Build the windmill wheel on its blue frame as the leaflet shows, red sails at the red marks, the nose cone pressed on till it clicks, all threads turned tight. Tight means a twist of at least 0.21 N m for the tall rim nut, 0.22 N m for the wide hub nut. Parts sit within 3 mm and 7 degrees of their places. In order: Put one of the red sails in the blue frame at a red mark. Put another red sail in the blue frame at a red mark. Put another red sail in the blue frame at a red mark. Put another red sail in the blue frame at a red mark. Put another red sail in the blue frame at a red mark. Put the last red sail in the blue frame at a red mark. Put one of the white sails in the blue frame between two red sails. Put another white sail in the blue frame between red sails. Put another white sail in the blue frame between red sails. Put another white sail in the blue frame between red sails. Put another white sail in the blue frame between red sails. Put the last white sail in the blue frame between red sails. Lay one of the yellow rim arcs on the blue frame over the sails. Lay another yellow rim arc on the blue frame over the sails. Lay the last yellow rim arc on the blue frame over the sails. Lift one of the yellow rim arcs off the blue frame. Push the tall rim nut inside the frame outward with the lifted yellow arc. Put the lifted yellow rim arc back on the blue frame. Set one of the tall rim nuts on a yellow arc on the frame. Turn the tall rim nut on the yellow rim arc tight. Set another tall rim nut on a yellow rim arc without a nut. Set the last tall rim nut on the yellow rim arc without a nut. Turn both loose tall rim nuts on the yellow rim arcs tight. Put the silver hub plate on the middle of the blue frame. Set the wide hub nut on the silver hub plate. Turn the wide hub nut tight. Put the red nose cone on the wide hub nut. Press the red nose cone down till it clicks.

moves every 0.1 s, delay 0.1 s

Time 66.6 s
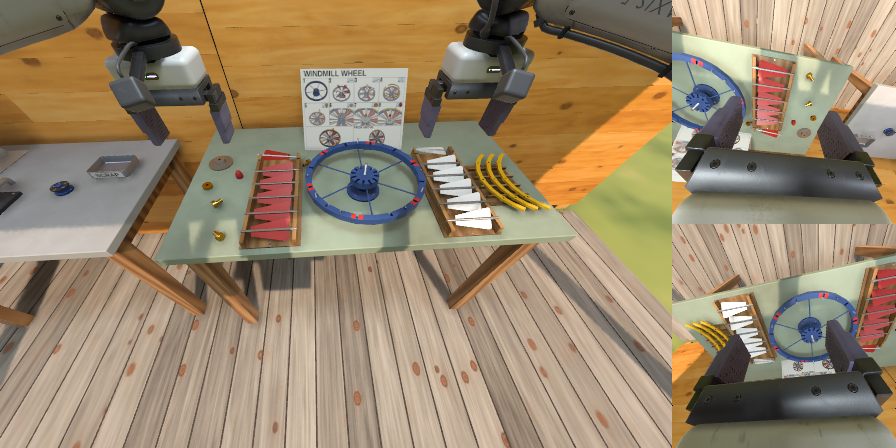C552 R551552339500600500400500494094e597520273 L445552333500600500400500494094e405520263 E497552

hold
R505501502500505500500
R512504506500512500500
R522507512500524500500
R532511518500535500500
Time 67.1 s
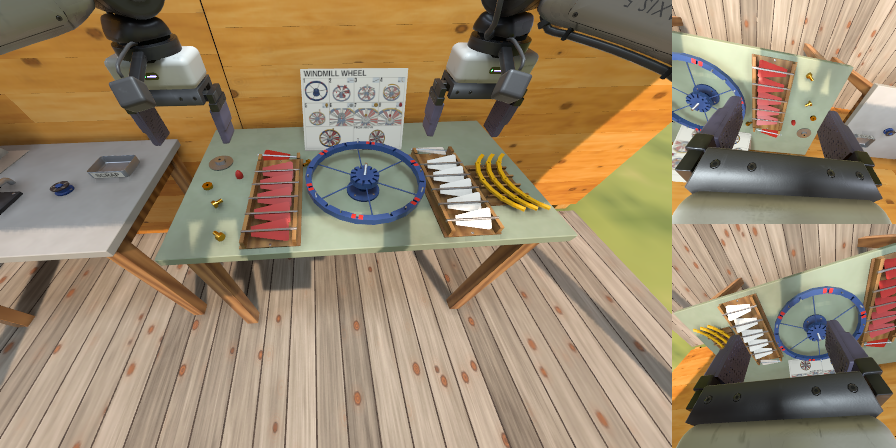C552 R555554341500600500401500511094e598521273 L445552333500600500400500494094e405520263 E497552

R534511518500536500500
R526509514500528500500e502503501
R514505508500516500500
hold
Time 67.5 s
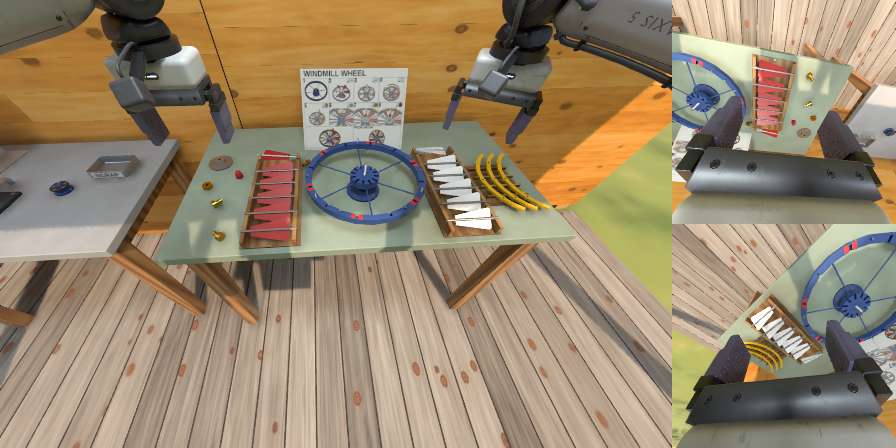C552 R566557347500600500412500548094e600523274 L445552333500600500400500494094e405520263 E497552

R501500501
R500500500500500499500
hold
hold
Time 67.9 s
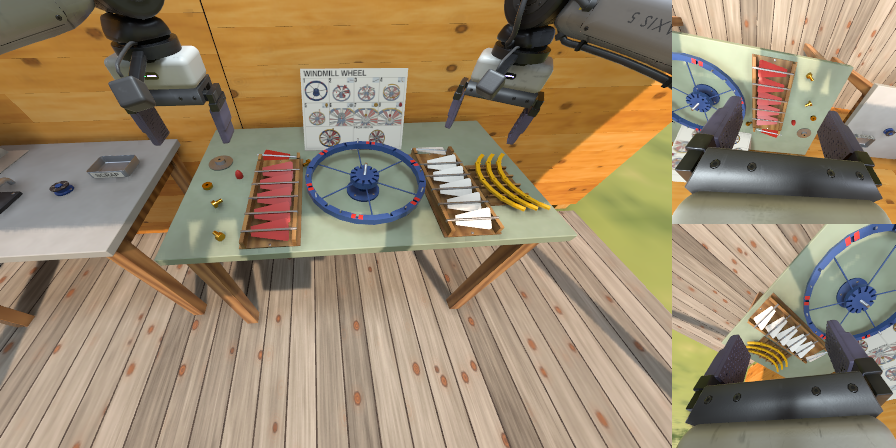C552 R566557347500600500413500550094e599523274 L445552333500600500400500494094e405520263 E497552

R500498500 L500499500
R500495500e501495500 L500495500e500495500
R500489500e501489500 L500489500e500489500
R500484500e502483499 L500484500e500483500
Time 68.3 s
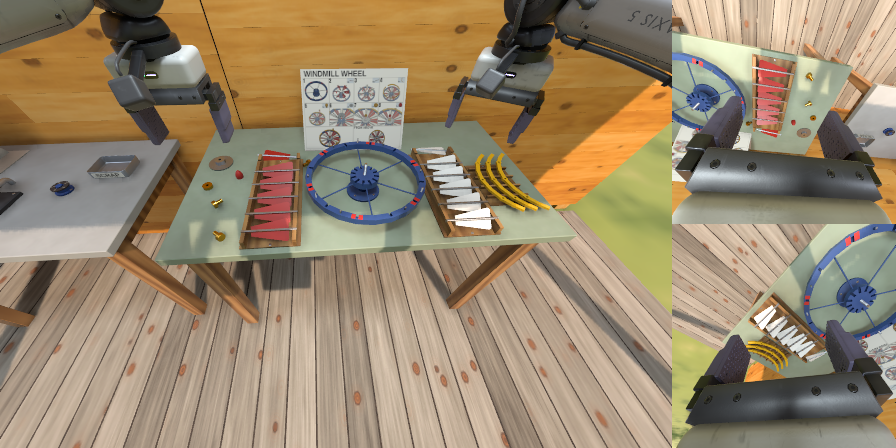C552 R566557347500600500413501550094e599523274 L445552333500600500400500494094e405521263 E497552

R500480500e501480500 L500480500e500480500
R500476500e500477500 L500476500e501477500
R500472501e498475500 L500471500e502476500
R500472501e498476500 L500472500e502476500
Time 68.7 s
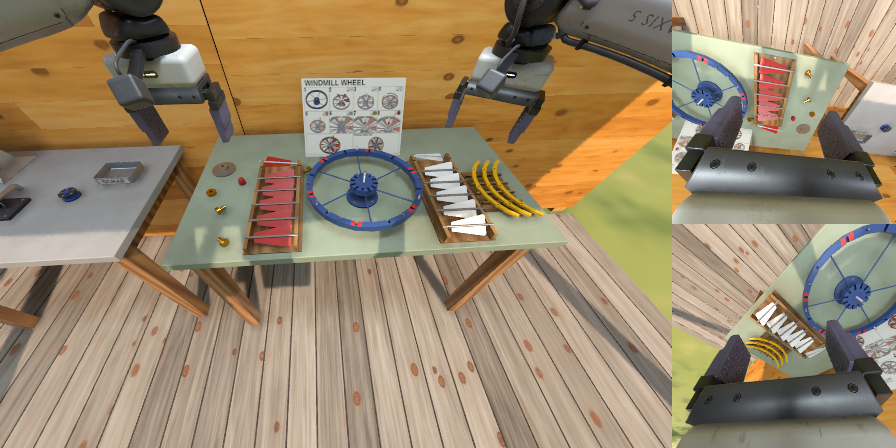C552 R566556347500600500413501550094e599524274 L445551333500600500400500494094e405521263 E497552

R500475500e500477499 L500476500e501477500
R500478500e501478499 L500479500e500478500
R500478500e501477499 L500478500e500478500
R500478500e501477499 L500477500e500477500
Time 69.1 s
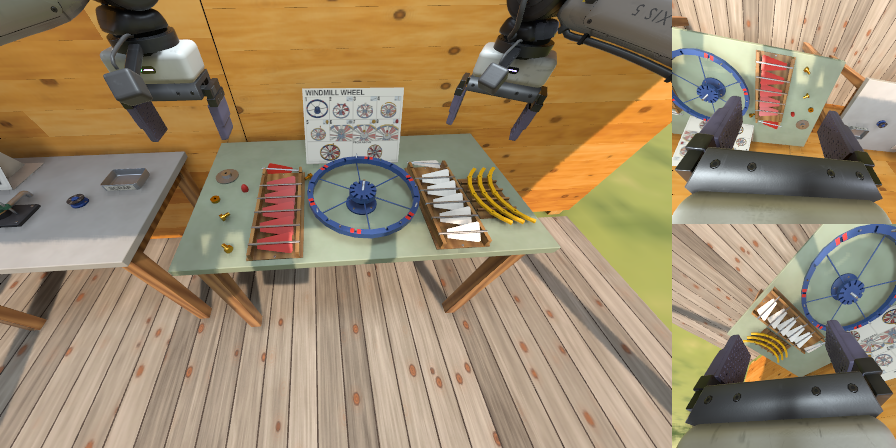C552 R566555347500600500413500550094e599522274 L445550333500600500400500494094e405520263 E497552

R500477500e501477499 L500477500e500477500
R500477500e501477499 L500477500e500477500
R500476500e500477500 L500476500e500477500
R500478500e501477499 L500478500e500477500
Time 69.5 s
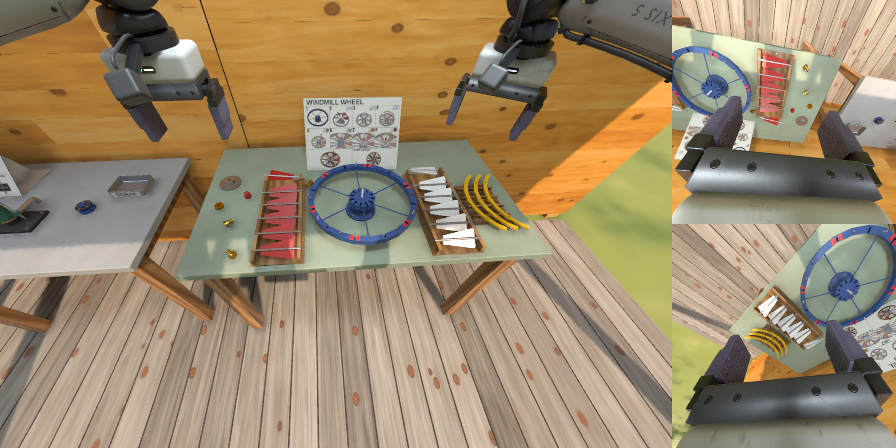C552 R566555347500600500413500550094e599522274 L445550333500600500400500494094e405520263 E497552

R500478500e501477499 L500478500e500477500
R500478500e501477499 L500478500e500477500
R500476500e500477500 L500476500e500477500
R500477500e501477500 L500477500e500477500
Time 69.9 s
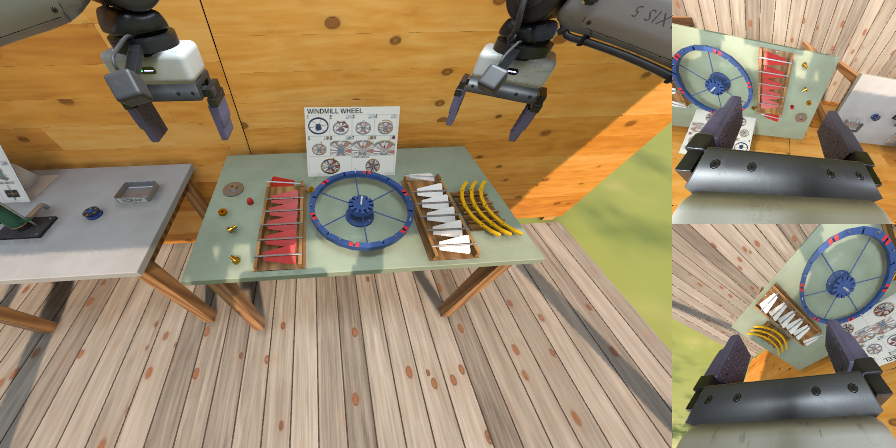C552 R566556347500600500413500550094e599522274 L445550333500600500400500494094e405520263 E497552

R500476500e500477500 L500476500e500477500
R500478500e500477499 L500478500e500477500
R500478500e500477499 L500478500e500478500
R500479500e501478500 L500479500e500478500
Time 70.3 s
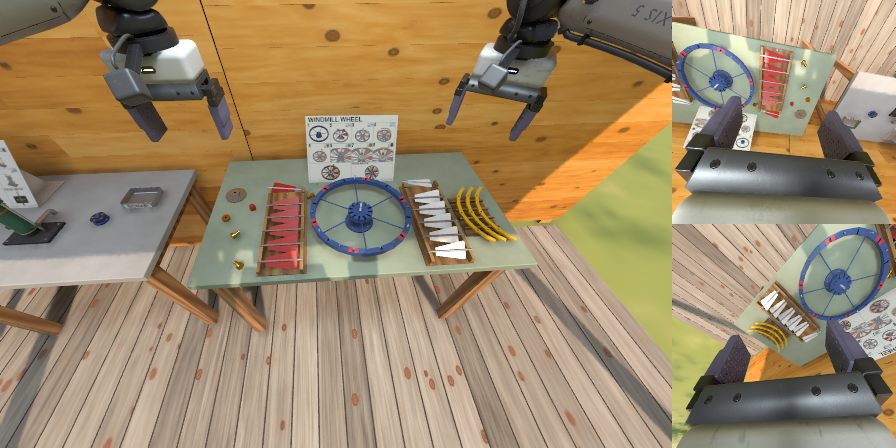C552 R566556347500600500413501550094e599522274 L445550333500600500400500494094e405520263 E497552

R500479500e501478500 L500479500e499478500
R500483500e502479500 L500483500e498479500
R500487500e502483500 L500487500e498484500
R500493500e501491500 L500493500e499491500
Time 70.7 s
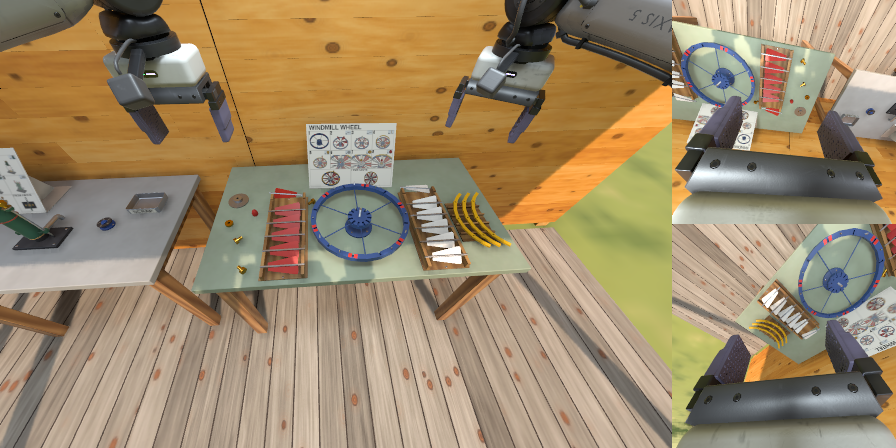C552 R566557347500600500413500550094e599523274 L445552333500600500400500494094e405520263 E497551

hold
hold
hold
B505500496
B515500488
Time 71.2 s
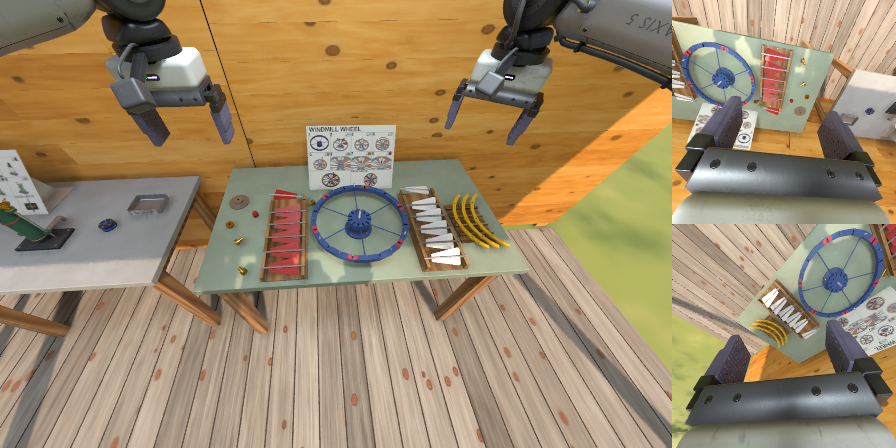C552 R566557347500600500413501550094e600523274 L445552333500600500400500494094e405520263 E497552

B528501477
B540501467
B551502459
B559504453
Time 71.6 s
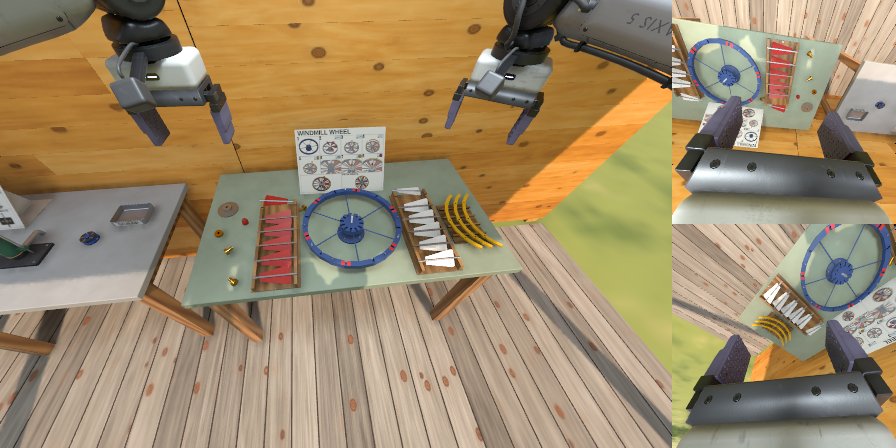C552 R566558347500600500413500550094e600523275 L445552333500600500400500494094e406520267 E497552

B564507449
B567509446
B568512445
L500500500 B566514446
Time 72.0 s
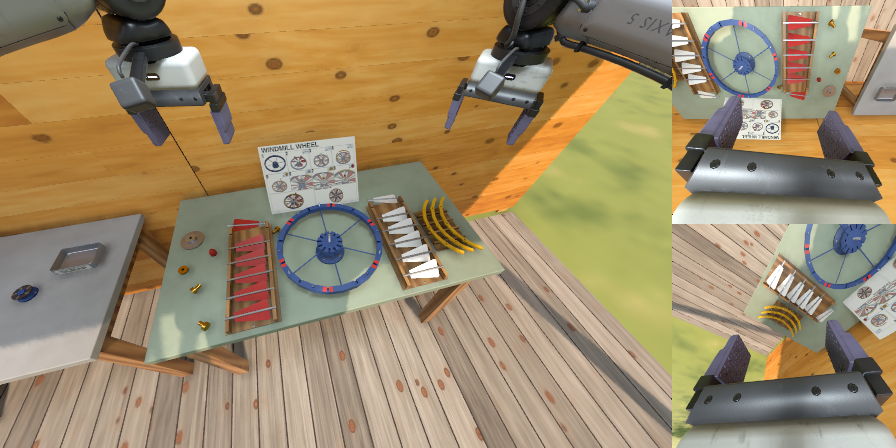C552 R566557347500600500413500550094e600523274 L445552333500600500400500494094e405520263 E497552

B561516449
B554516454
B546515460
B535513469
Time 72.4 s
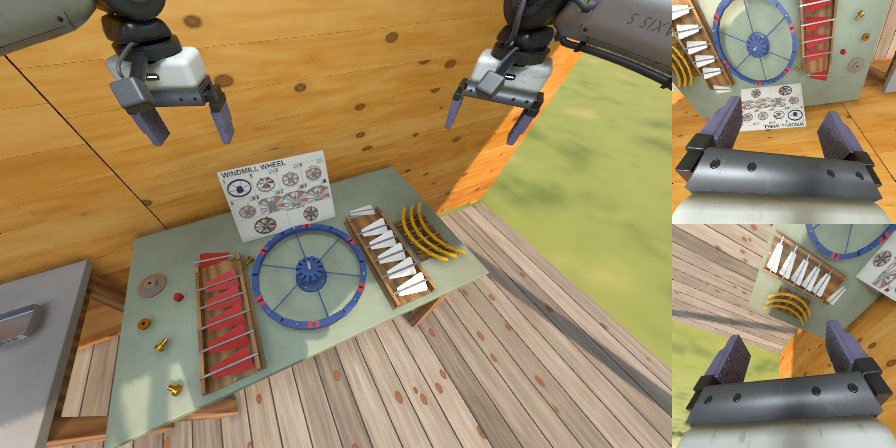C552 R566557347500600500413500550094e600523274 L445552333500600500400500494094e405520263 E497551

B524510478
B513505489
hold
hold
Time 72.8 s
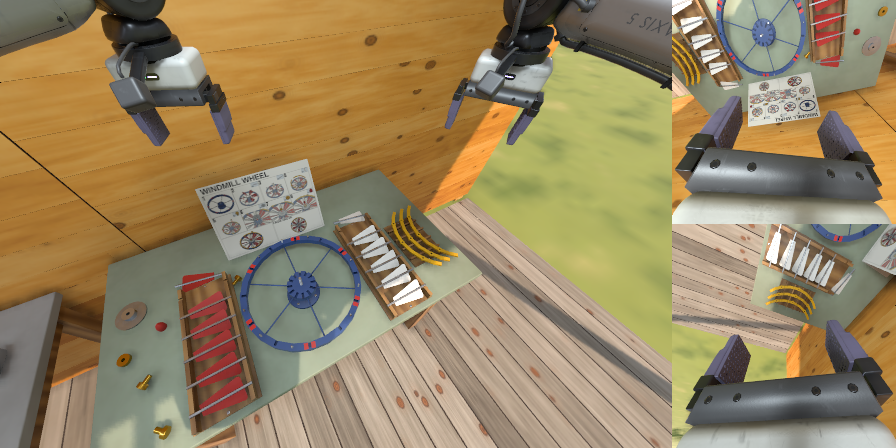C552 R566557347500600500413500550094e599523274 L445552333500600500400500494094e405520263 E497551

hold
hold
hold
hold
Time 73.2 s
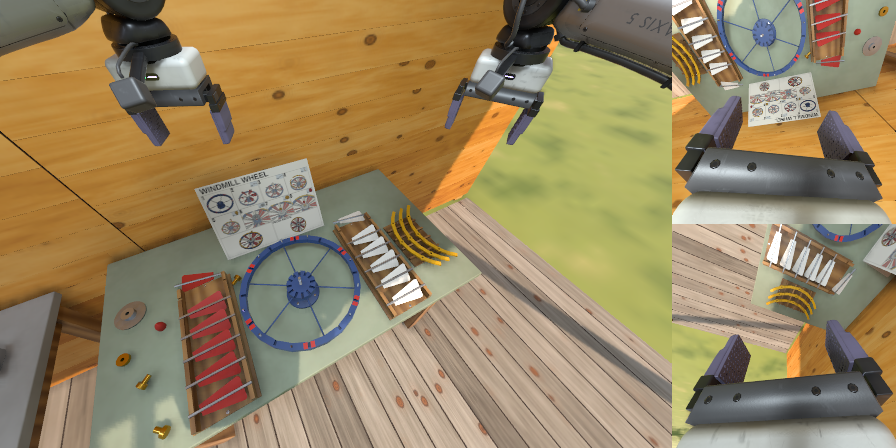C552 R566557347500600500413501550094e599523274 L445552333500600500400500494094e405520263 E497552

L500501499500500500460
L498507495500502500460
L495516490500504500460
L491530481500507500460
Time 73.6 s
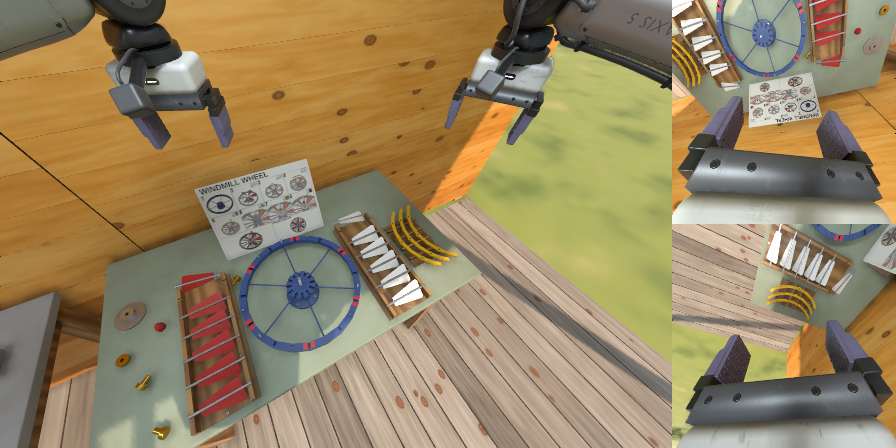C552 R566557347500600500413501550094e599523274 L444555331500600500400500497082e402521262 E497552

L489541474500510500460
L486549468500512500460e463517483
L485552466500512500460e464518481
L485553465500512500462e465522482
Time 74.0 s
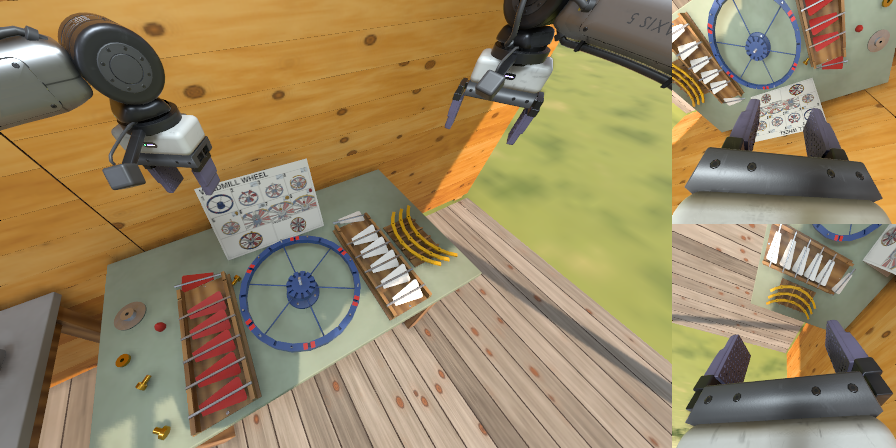C552 R566557347500600500413500550094e599523274 L440571320499600501401499510051e391526257 E497552

L485554465499513500500e468524483
L485554466499513500500e470525483
L485554466499513499500e472527483
L485553465500513499500e474526482
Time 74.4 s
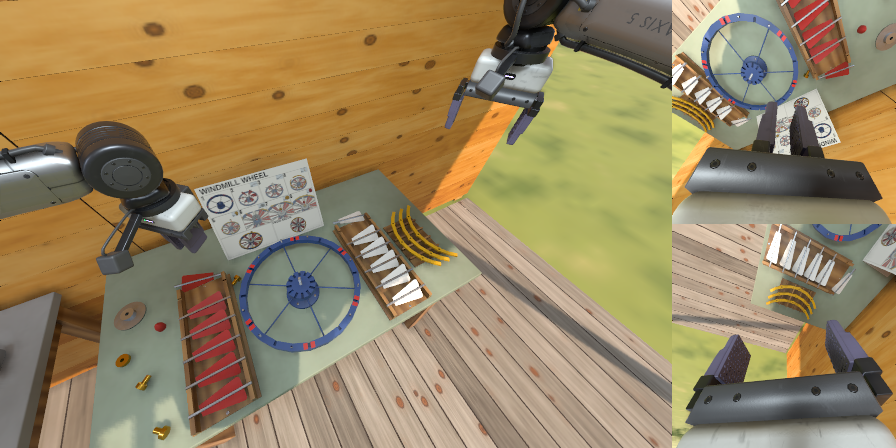C552 R566557347500600500413500550094e599523274 L433593306499600501404499528017e378535250 E497552

L484554465500513500500
L485553465500512500500
L485554466499512500500e477538481
L485553466500513500500
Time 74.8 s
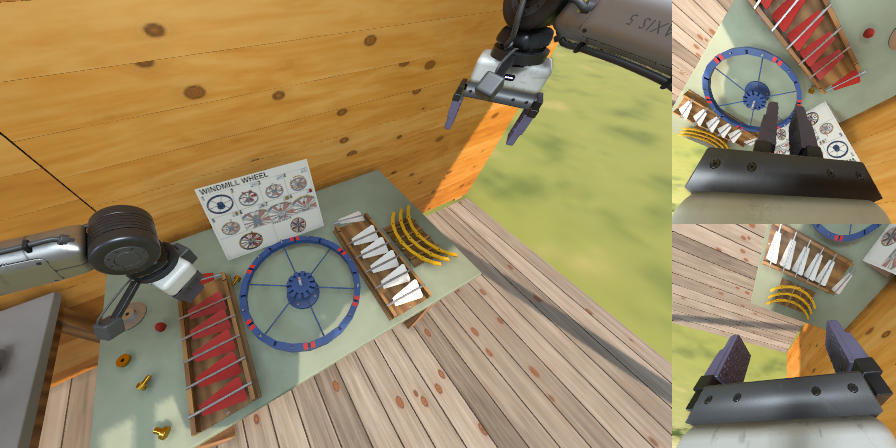C552 R566557347500600500413500550094e599523274 L427619290500600500412500547017e365551240 E497551

L485554466500513500500e481540478
L485553466500513500500e484538477
L485553466500512500500e485537475
L485551467500512500500e488531476
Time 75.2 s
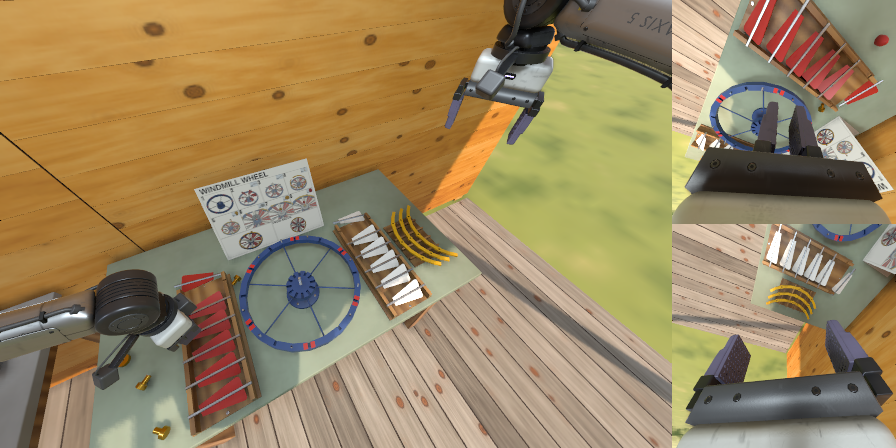C552 R566557347500600500413501550094e599523274 L421641276500600500422500562017e358567231 E497552

L486549468500512500500e491527476
L487547470500511500500e493525478
L488544471500510500500e495520482
L488543472500510500500e496519482
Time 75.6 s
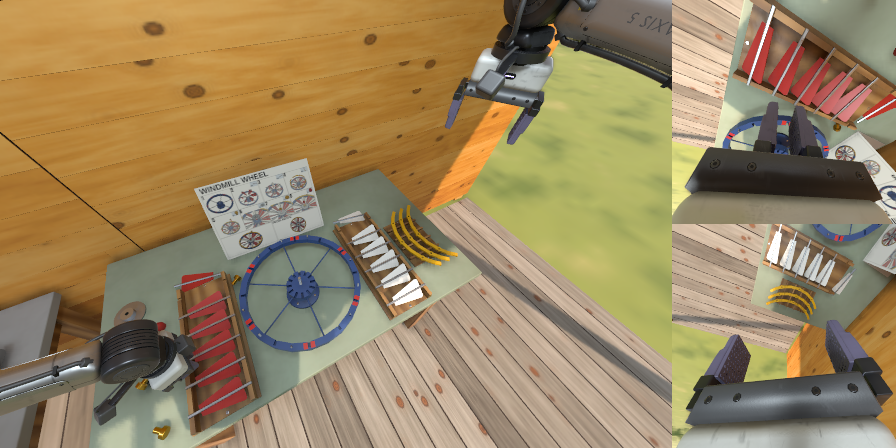C552 R566557347500600500413501550094e599523274 L415660264500600500433500574017e355577222 E497552

L487543473500510500500
L487542472500510500500
L488542473500510501500e499516489
L489541474500510501500e500516492
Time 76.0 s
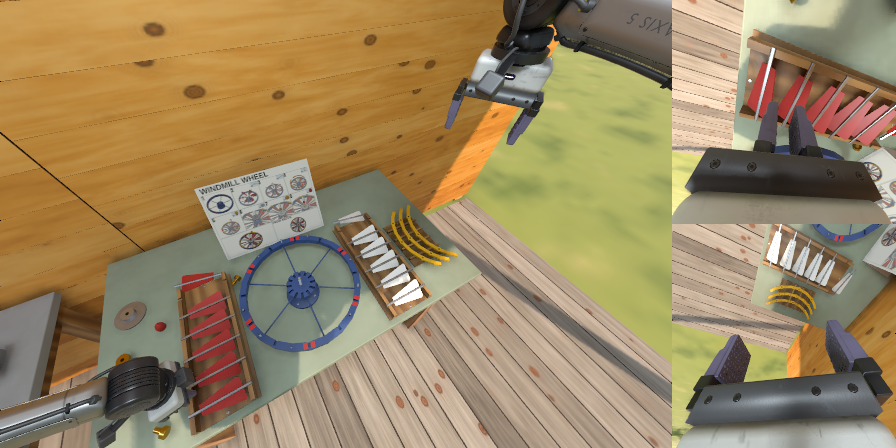C552 R566557347500600500413500550094e599523274 L410678253500600500444500583017e354584217 E497552

L490538475500509500500e500514493
L492528482500507500500e500511494
L494518488500504500500
L497509495
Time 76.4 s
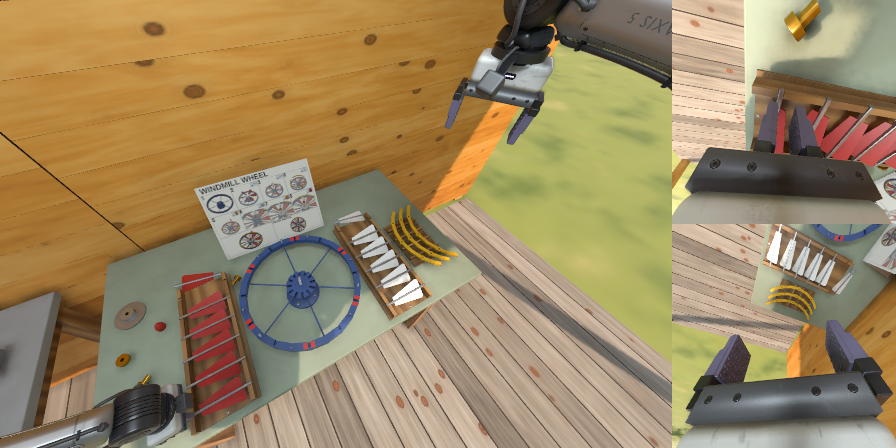C552 R566557347500600500413501550094e599523274 L407689245500600500452500588017e355588215 E497552

L499503498
hold
hold
L500505500500501500500
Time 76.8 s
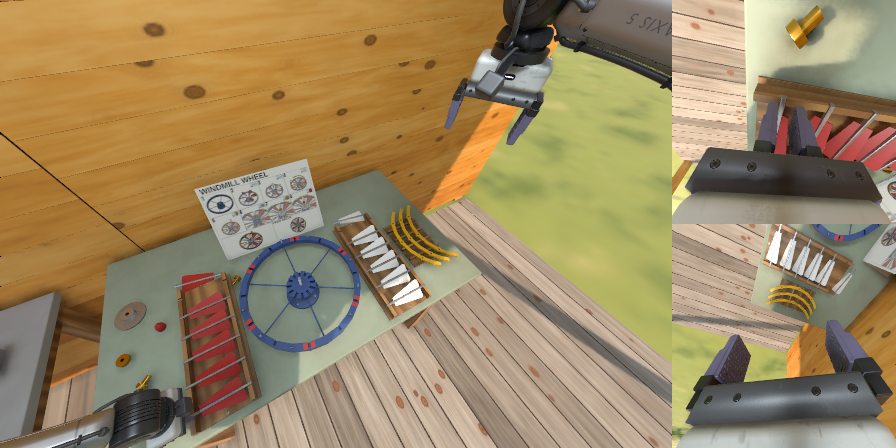C552 R566557347500600500413501550094e599523274 L407691244500600500453500588017e355589214 E497552

L501511500
L501515499
L501515499
L500512499
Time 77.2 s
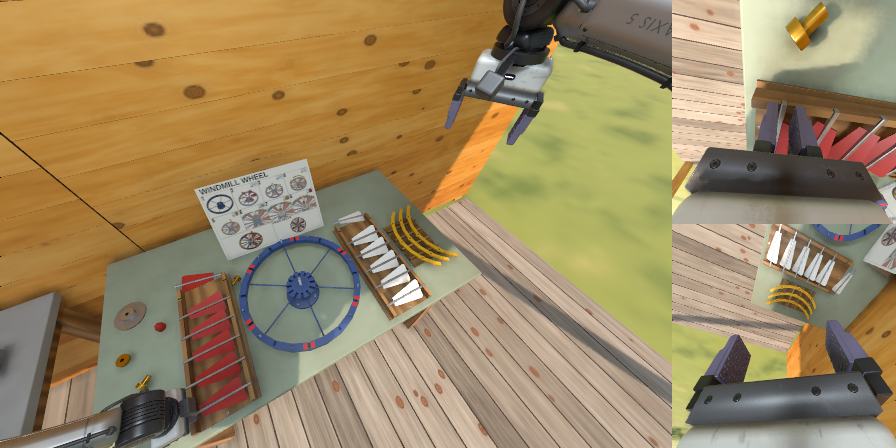C552 R566557347500600500413501550094e599523274 L407696244500600500454500589017e356592217 E497552

L500508500
hold
L500501500
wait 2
L500500500500500500483
hold
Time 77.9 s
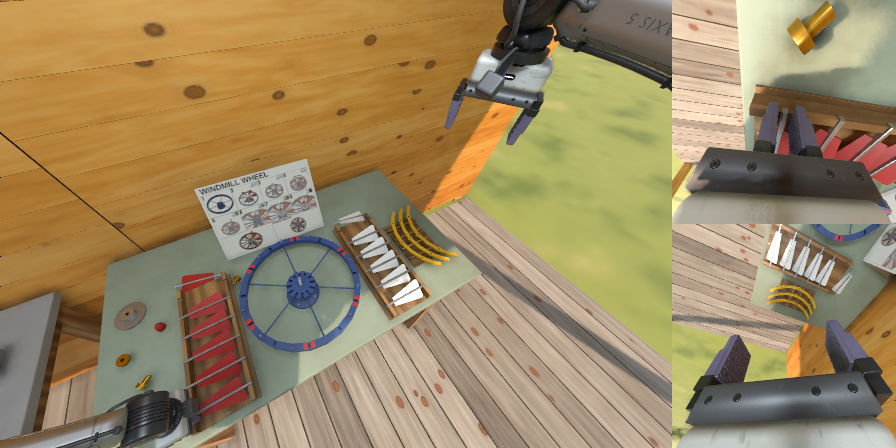C552 R566557347500600500413501550094e599523274 L407698244500600500454500589017e356593218 E497552

hold
hold
hold
hold
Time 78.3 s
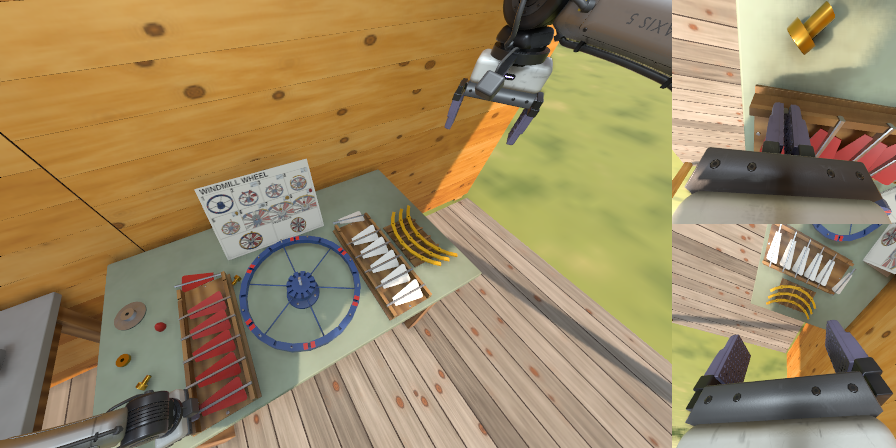C552 R566557347500600500413501550094e599523274 L407698244500600500454500589006e356593218 E497552

L500497500
L500490500
L501486501
L501486503500499499500
L505483509500497499500
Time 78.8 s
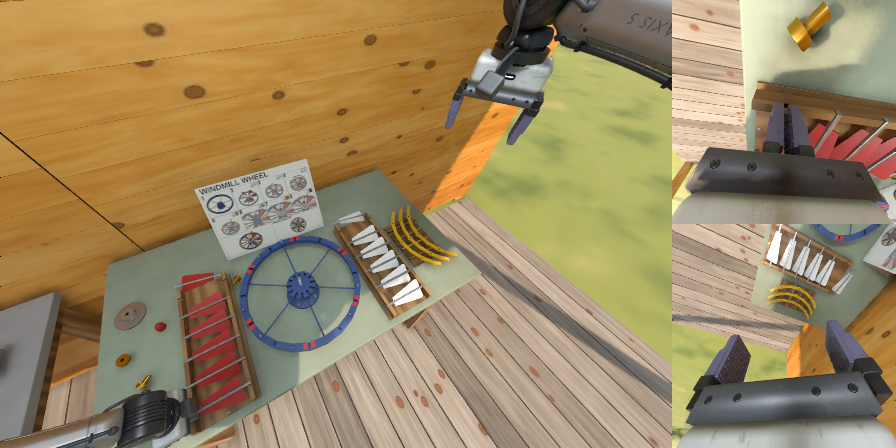C552 R566557347500600500413501550094e599523274 L407695244500600500454500589006e356591216 E497552

L512474519500493500500
L519466530500489500500
L525461539501485499500
L529462545501483499500e508495531
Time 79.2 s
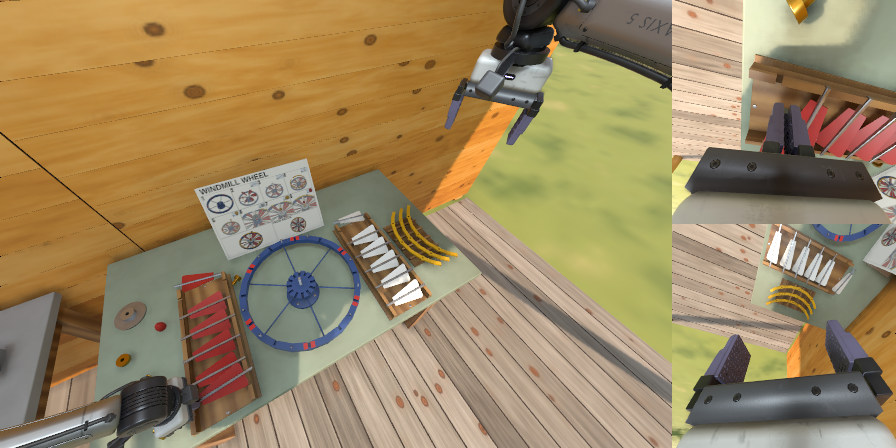C552 R566557347500600500413501550094e599523274 L411685251500600500446500584006e355589218 E497552

L531468548500482499500
L533478551500481499500
L535489554501479499500
L537496555501478500500
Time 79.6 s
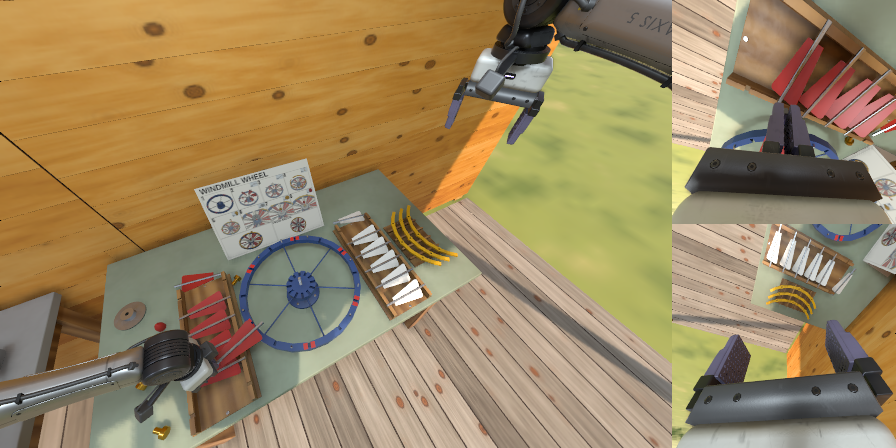C552 R566557347500600500413501550094e599523274 L425671273501600501424501565006e363589237 E497552

L537499557501478500500e534510550
L537500557501478499500e537509547
L536500557501478499500e538510542
L537499557501478499500e541509540
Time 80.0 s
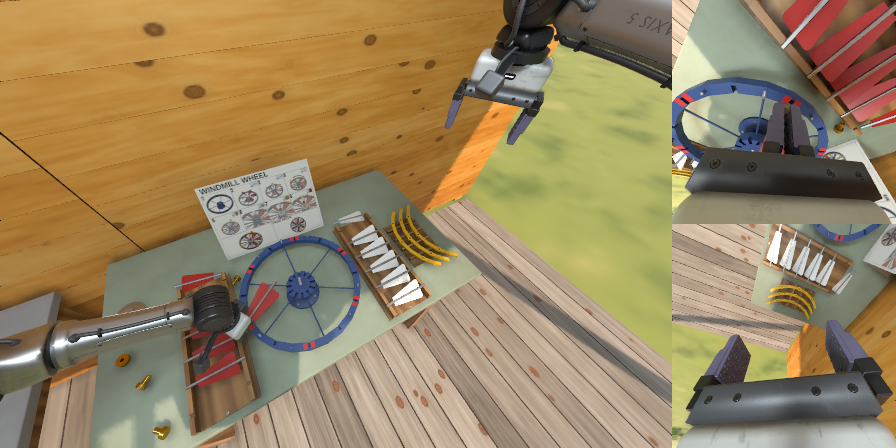C552 R566557347500600500413501550094e599523274 L438671293501600502409500541006e374593253 E497552

L537499557502478500500
L537499558502478500500
L536500557502478500500
L535502555502479500500
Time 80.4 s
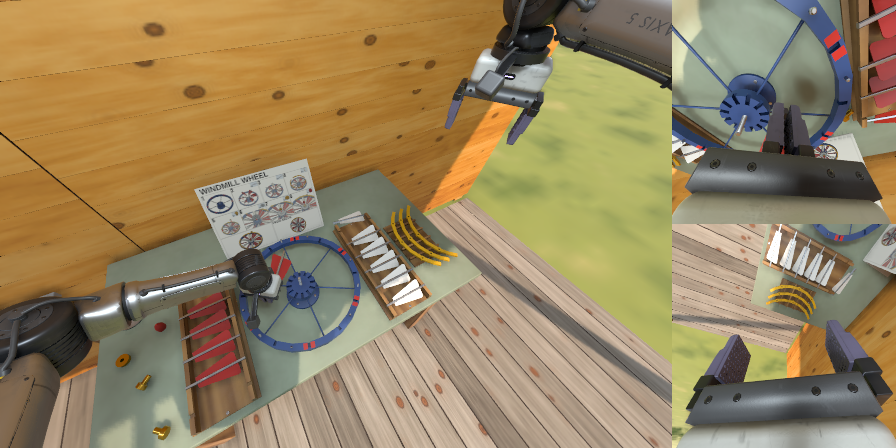C552 R566557347501600500413501550094e599523274 L455671319501600503400500507006e397598272 E497552

L532505552501480500500
L526514543501484500500
L518524529502489500500e541513511
L509529515502494501500
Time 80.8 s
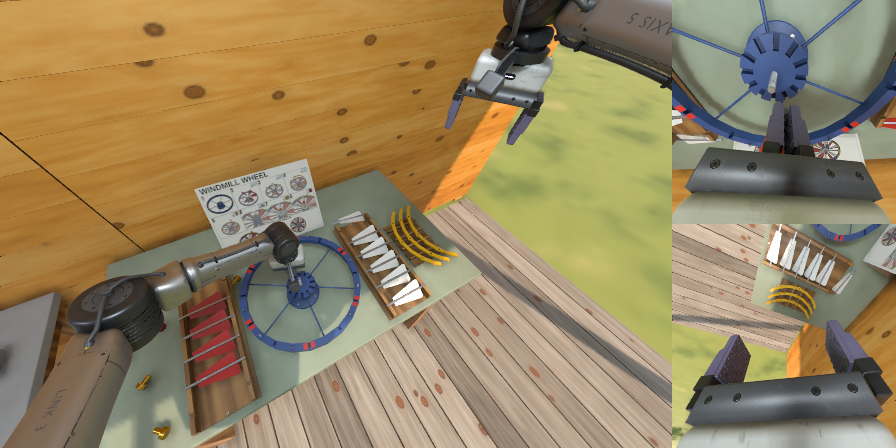C552 R566557347501600500413501550094e599523274 L468674339500600504402500481006e417603280 E497552

L502526506
L498518501
L498508500
hold
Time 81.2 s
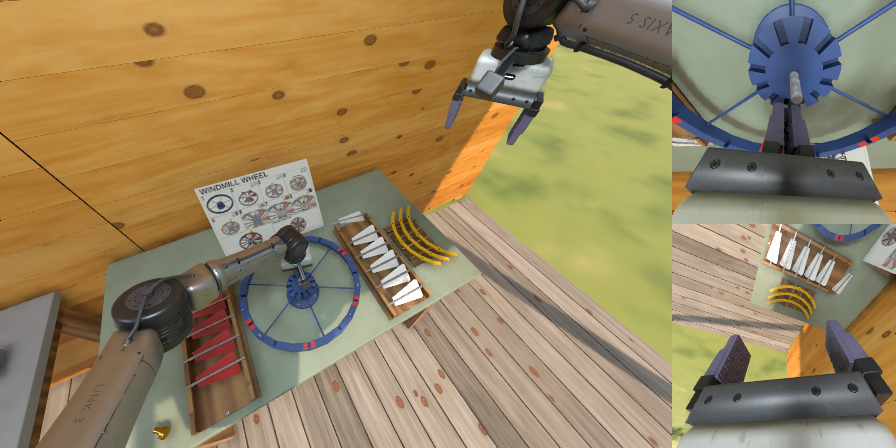C552 R566557347500600500413501550094e599523274 L469683341499600505403500478006e422607280 E497552

hold
hold
L498506501
L498511501
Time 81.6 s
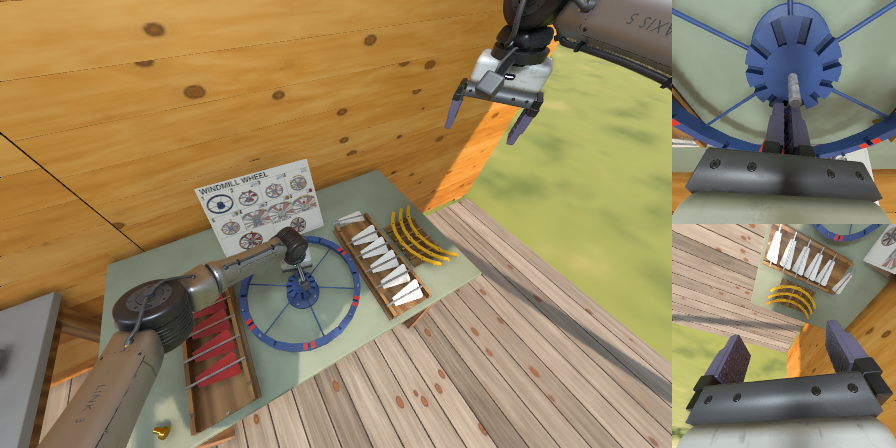C552 R566557347500600500413501550094e599523274 L469684342499600505402500478006e423607279 E497552

L499512501
L500508501
L500505500
L501503498
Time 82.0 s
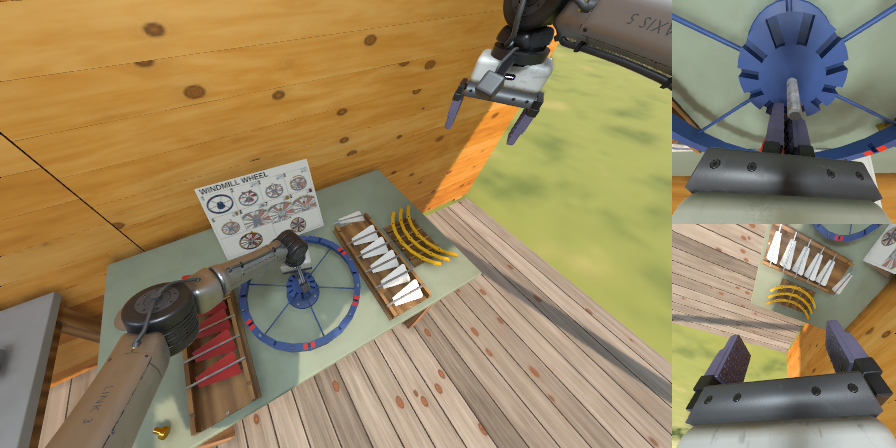C552 R566557347500600500413501550094e599523274 L468687342499600505402500478006e424609279 E497552

L501502498499500500500
L500501499497500499500
L500501500496500499500
L500501500497500499500
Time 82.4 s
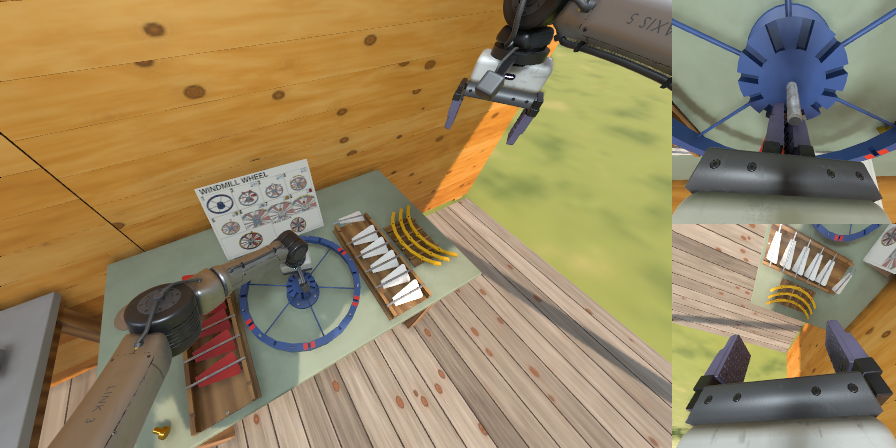C552 R566557347500600500413501550094e599523274 L469688341500600501402500478006e425610279 E497552

hold
hold
L500500500500500500512
hold
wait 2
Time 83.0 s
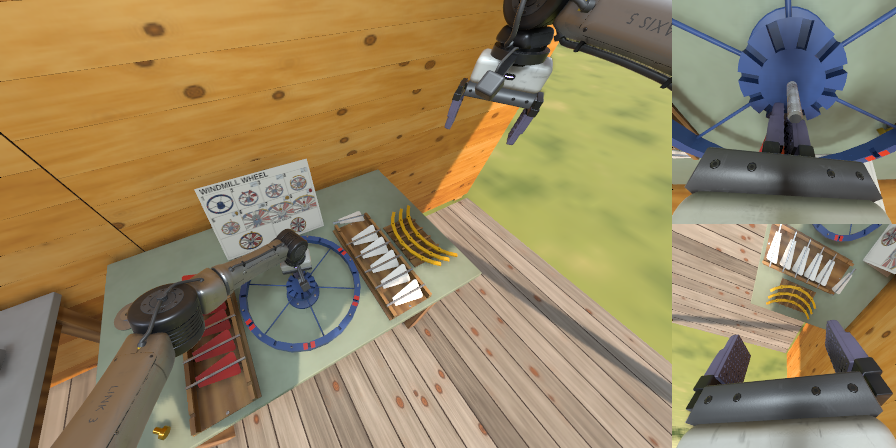C552 R566557347500600500413501550094e599523274 L469688341500600500402500478006e426610279 E497552

hold
hold
hold
L499495500
L499487499
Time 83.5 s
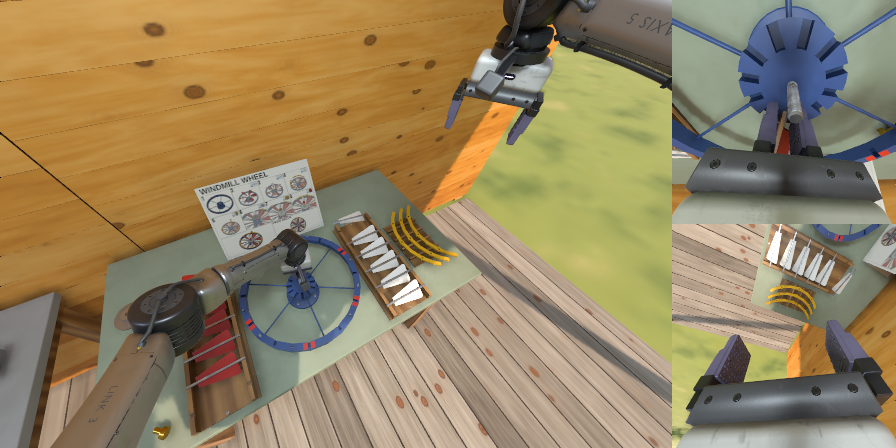C552 R566557347500600500413501550094e599523274 L469688341500600500402500478018e426610279 E497552

L495473496500502500500
L491463490500505500500e469476501
L481458480500510500500
L473461470499514500500
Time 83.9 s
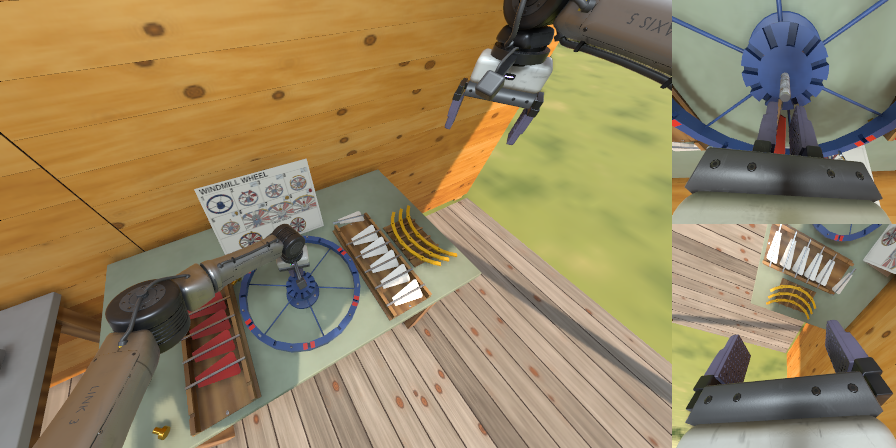C552 R566557347500600500413501550094e599523274 L466676338500600501402500483018e414601279 E497552

L464473460499519500500
L460485454499521500500
L456495450500523500500
L455498449500524500500e448489464
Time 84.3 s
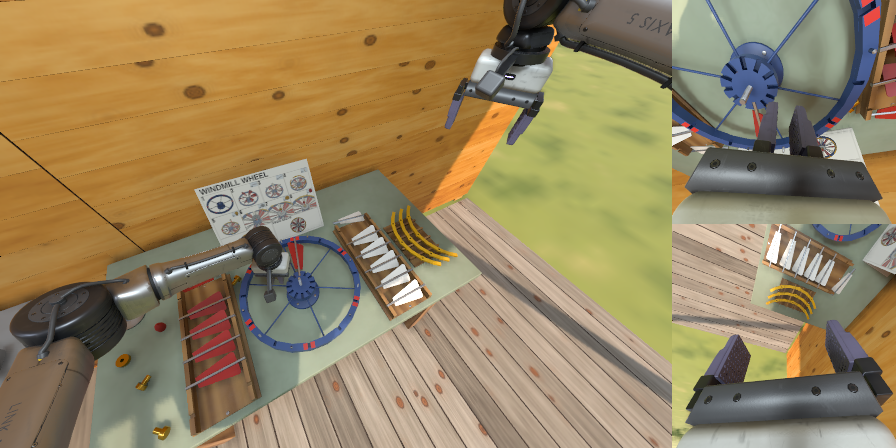C552 R566557347500600500413500550094e599523274 L452667322500600500400500509018e391595268 E497552

L455501447499524500500e451487461
L456501448499524500500
L457504450499523500500
L458508452499522500500
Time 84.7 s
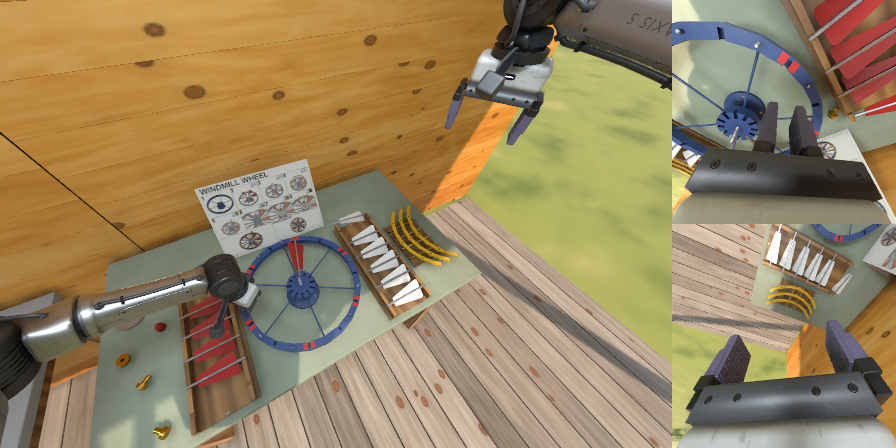C552 R566557347500600500413500550094e599523274 L434667301500600501409500541018e372591251 E497552

L462515456499520500500
L466521460500518500500
L469525463500517500500
L469526464500516500500
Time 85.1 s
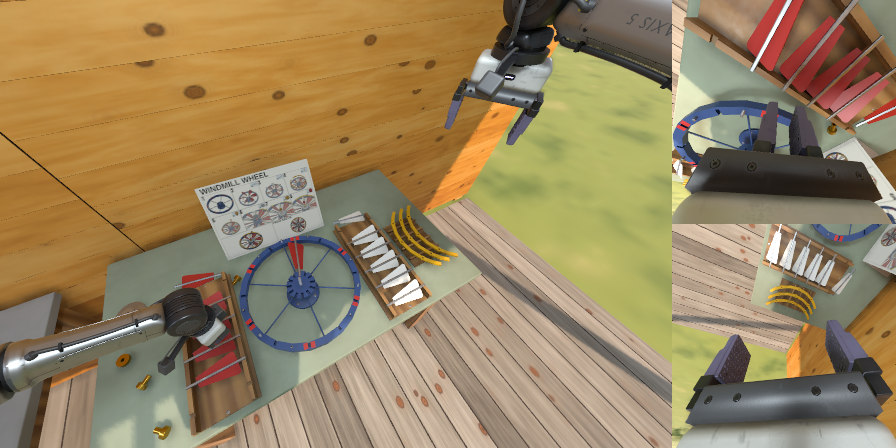C552 R566557347500600500413500550094e599523274 L419673284500600500424500565018e362590235 E497552

L469526465500516500500
L469526465500516500500
L470526466500516500500
L472523468500515500500
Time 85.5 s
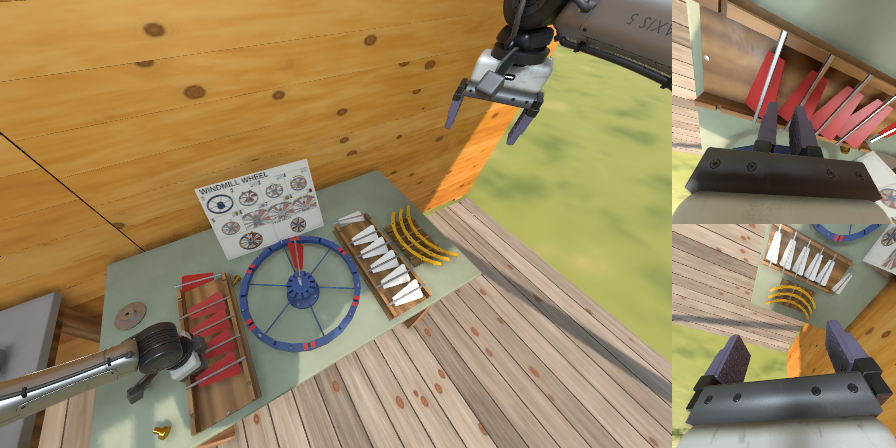C552 R566557347500600500413500550094e599523274 L408683271501600500439500579018e358590225 E497552

L479518476500511500500e495497485
L486511484500507500500e497497491
L493505493e499498497
hold
